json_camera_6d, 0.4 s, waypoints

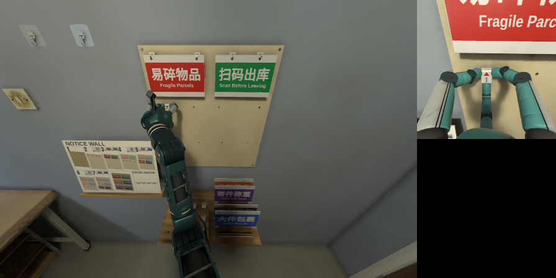R -165 -121 555, 1 -57 82, 87 41 27, 21, tips 0 -18 152, 16 9 151, -17 10 151. Base. Head 86 33. Camera 734, 0 -84 -54
{"arm": {"position": [-0.165, -0.121, 0.555], "rotation": [0.492, -0.715, -0.498, 0.871, 0.411, 0.270], "gripper": 0.021, "thumb": [0.000, -0.018, 0.152], "index": [0.016, 0.009, 0.151], "middle": [-0.017, 0.010, 0.151]}, "base": [0.000, 0.000, 0.000], "head": [1.501, 0.576]}

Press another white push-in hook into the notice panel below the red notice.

{"arm": {"position": [-0.163, -0.125, 0.557], "rotation": [0.493, -0.711, -0.502, 0.870, 0.412, 0.270], "gripper": 0.018, "thumb": [0.000, 0.011, 0.133], "index": [-0.019, -0.011, 0.122], "middle": [0.019, -0.011, 0.122]}, "base": [0.000, 0.000, 0.000], "head": [1.500, 0.576]}
